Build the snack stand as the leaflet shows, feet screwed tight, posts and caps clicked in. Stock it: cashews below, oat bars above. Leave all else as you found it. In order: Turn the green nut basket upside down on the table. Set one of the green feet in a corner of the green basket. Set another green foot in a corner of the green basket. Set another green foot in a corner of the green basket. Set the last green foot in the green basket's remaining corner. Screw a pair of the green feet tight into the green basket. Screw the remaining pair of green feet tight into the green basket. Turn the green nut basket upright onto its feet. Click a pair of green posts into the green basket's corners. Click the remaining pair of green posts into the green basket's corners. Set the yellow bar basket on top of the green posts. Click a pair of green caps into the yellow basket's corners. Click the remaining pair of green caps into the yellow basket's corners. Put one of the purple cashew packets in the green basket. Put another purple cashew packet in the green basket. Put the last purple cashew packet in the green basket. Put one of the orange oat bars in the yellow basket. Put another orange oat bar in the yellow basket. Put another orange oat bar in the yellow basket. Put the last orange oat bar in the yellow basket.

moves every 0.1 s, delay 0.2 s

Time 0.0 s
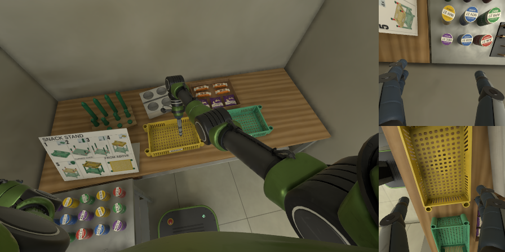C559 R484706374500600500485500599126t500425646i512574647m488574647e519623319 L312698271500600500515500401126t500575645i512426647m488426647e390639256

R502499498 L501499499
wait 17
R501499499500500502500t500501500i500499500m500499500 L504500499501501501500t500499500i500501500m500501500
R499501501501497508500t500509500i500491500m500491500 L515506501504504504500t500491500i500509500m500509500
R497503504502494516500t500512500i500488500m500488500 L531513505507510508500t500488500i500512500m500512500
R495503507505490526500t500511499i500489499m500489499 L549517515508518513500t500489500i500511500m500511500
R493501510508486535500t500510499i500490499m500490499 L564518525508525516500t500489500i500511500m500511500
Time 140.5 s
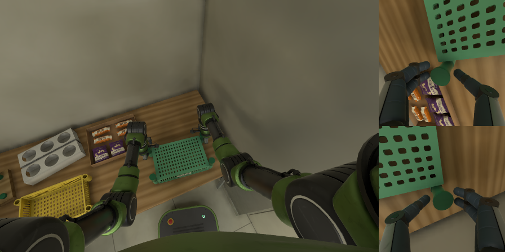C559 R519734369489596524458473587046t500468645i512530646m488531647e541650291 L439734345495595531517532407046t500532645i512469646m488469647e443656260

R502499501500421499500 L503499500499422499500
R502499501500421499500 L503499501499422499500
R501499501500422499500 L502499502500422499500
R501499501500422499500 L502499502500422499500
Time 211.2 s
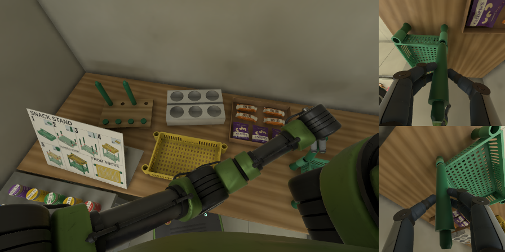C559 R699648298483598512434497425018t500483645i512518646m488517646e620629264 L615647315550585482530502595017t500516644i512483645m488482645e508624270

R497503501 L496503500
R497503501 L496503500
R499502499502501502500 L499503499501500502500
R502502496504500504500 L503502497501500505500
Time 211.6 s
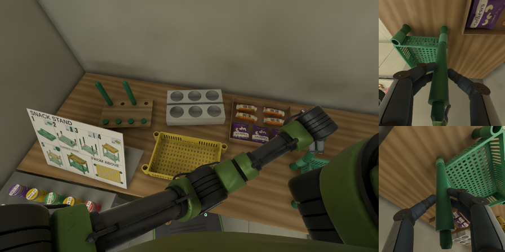C559 R699650299483598512434497425018t500483645i512518646m488517646e619630265 L615649316550585482530502595017t500516644i512483645m488482645e507624270

R508502490507500508500 L511501494503500510500
R513502486510500511500 L518500492505500514500
R517503483512500514500 L521501491506500517500
R516503483512500514500 L520501492506500517500
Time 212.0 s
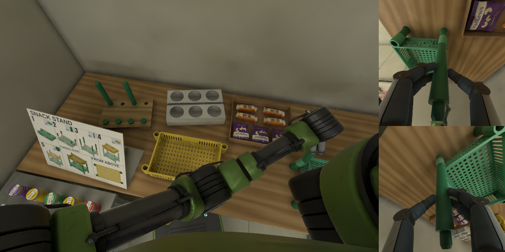C559 R701651297476595517435497424018t500483645i512518646m488517646e622627262 L618650315543589484529503596017t500516644i512483645m488483645e512619269

R511502487509500510500 L513500493504500513500
L506499496
hold
hold
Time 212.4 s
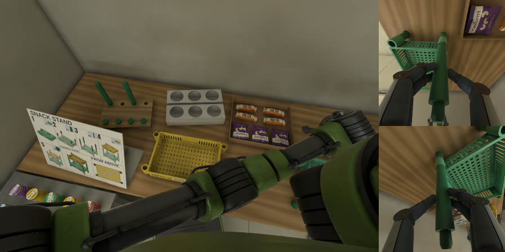C559 R704652293464589527435497424018t500483645i512517646m488517646e628619258 L622651313528595489529503596017t500517644i512483645m488483645e521604269

hold
hold
R499502499 L499502498
R499505499 L499505498
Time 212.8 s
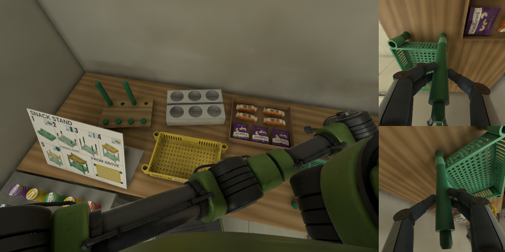C559 R705652293464589528435497424018t500483645i512517646m488517646e628619258 L623651313527596489529503596017t500517644i512483645m488483645e522603269

R498507499 L498508498
R498510499t500530485i500472487m500474486 L498509499
R498513499t500533481i500469484m500471484 L498510499
R499516499t500537478i500466482m500468482 L499514499
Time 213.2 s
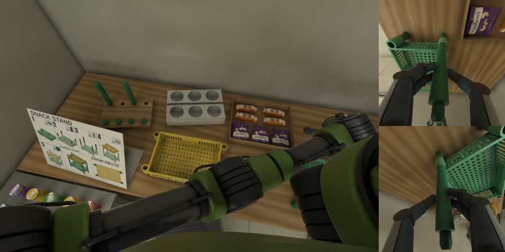C559 R705653293464589528435498424018t500483645i512517646m488517645e629619258 L623652313528595489529502596017t500516644i512483645m488483645e522602269

R499519500t500538477i500465481m500467481 L499517499
R499521500t500539473i500466482m500469485 L499519499
Lt500461473i500530485m500530485
L500518500
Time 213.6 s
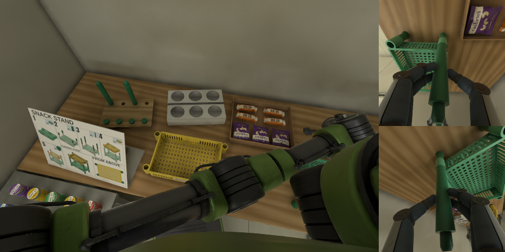C559 R707653294465589529435499424017t500484644i512517646m488517645e631618259 L625653314529595490529502596017t500516644i512483645m488483645e525602270

hold
hold
hold
R500509499t500531483i500473489m500476490 L499508499t500471483i500525490m500525490
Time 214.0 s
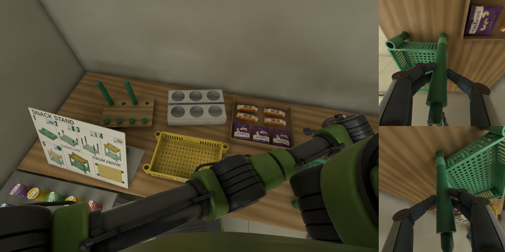C559 R707653294465589528435498424017t500484643i512518646m488518645e632618259 L625653314529595489529502596017t500515643i512481645m488481645e525601270

R500500499t500511495i500490497m500491497 L499499499t500489496i500509498m500509498
R501498499t500499500i500501500m500501500 L499498499t500501500i500499500m500499500
Rt500498500i500502500m500501500 L499498499t500502500i500498500m500498500
Rt500497500i500502500m500502500 Lt500503500i500497500m500498500
Rt500496500i500503500m500502500 Lt500503500i500496500m500497500
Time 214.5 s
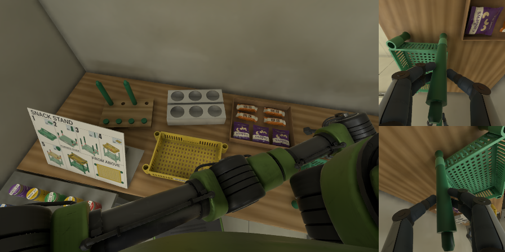C559 R706653293464589527435497424021t500482643i512520646m488520646e629618258 L623652313527596489529503596020t500517643i512480645m488479646e523602269

Rt500486501i500513500m500511500 Lt500515501i500487500m500488500
R498496498i500511500m500512500 L497497499t500514502i500490501m500488501
R501491496t500490501m500509500 L496492500m500493501
R505483494i500503500 L495485500t500505501
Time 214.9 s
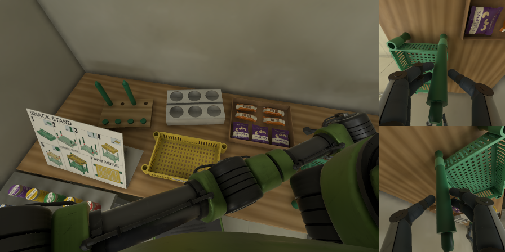C559 R705653293464589528435497424037t500473644i512528646m488527646e628619258 L622652313527596489529503596037t500526644i512472646m488472646e522603269

R510471490t500498501m500501501 L491474502
R513463487 L488464503i500499500
R513462487 L486457503
R510468489 L485456503
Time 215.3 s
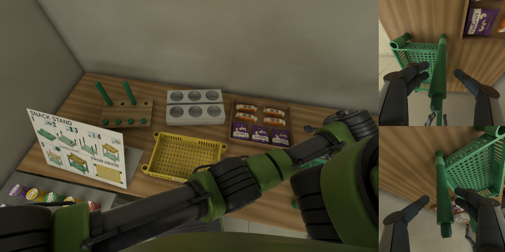C559 R707647291464589528435497424050t500466645i512532646m488533646e631614257 L621647314527596489529502596049t500533645i512468646m488467647e521604269

R506479493 L487462503
L490470502
R500495498 L494481501
hold
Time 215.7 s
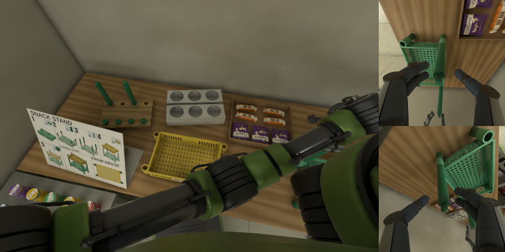C559 R711638289464589528435497424050t500466645i512532646m488533647e635608256 L617634315528596489529502596049t500534645i512467646m488467647e520605271

hold
hold
hold
hold
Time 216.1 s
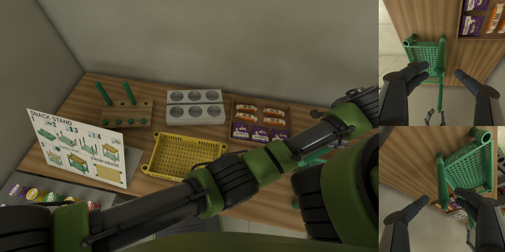C559 R711637288464589528435497424050t500466645i512532646m488533647e635608256 L616631316527596489529503596049t500534645i512467646m488467647e520604271

R491484501501496492500 L484500501497493494500
R482468504502492484500 L470500504493486487500
R467457512503486474500 L452502508489479479500
R454453520502481467500 L442501510486474474500
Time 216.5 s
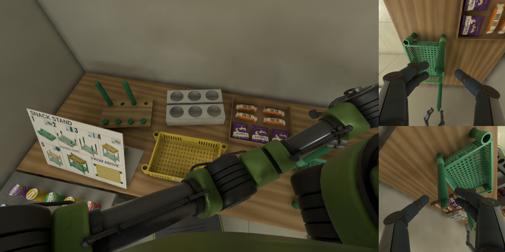C559 R709634289469591527437502422050t500466645i512532646m488533647e633611256 L613631316533594488524504597049t500534645i512467646m488467647e516610271

R441459530501477462500 L435503512484470471500
R433468539499473458500 L432504514482468469500
R427480547498471456500 L432506517480466467500
R424490552497470456500 L432507519479465466500
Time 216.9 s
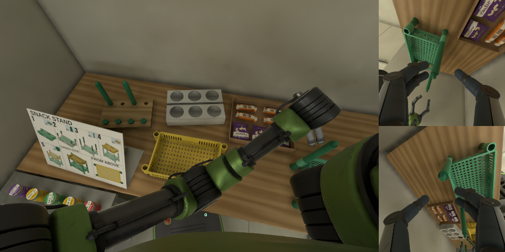C559 R695621297501597525462524411050t500466645i512532646m488533647e622627260 L595631320563577490496516599049t500534645i512467646m488467647e499632270

R423497554496471456500 L432508521478465465500
R423502554496472457500 L433509522478465465500
R423506554496473457500 L434509523478466465500
R424509553496474458500 L436509524478466465500
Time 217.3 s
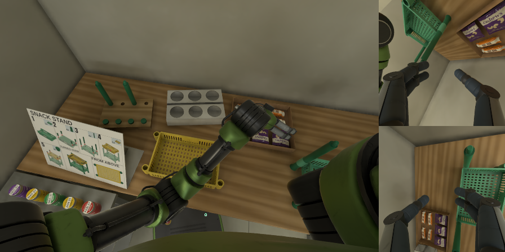C559 R672619314539588528506528404050t500466645i512532646m488533647e602644267 L575634327588546506471545584049t500534645i512467646m488467647e476649263

R424511552496474458500 L437508524478466464500
R424512550495475458500 L438508524478466464500
R423514548495476457500 L438508524477466464500
R423514547496476457500 L438507525477466464500
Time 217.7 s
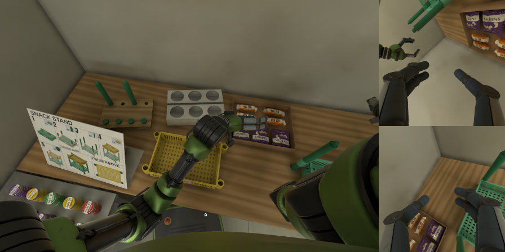C559 R649622331566564540543511410050t500466645i512532646m488533647e574656266 L555636336593514533468575558049t500534645i512467646m488467647e458657252

R423515545496476456500 L438506525477467464500
R423515543496476456500 L438505525478467463500
R422516542497477455500 L437504524478467463500
R421517540497477454500 L437503523478467462500
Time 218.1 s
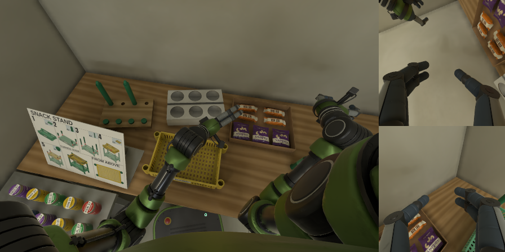C559 R625626347577531556563481424050t500466645i512532646m488533647e551660251 L535637345576492565487596527049t500534645i512467646m488467647e447659241

R420517538497477454500 L436501523478468462500
R419518536497478453500 L436500523478468462500
R418517534498478452500 L434499522478468462500
R418517531498478452500 L433498521478468461500
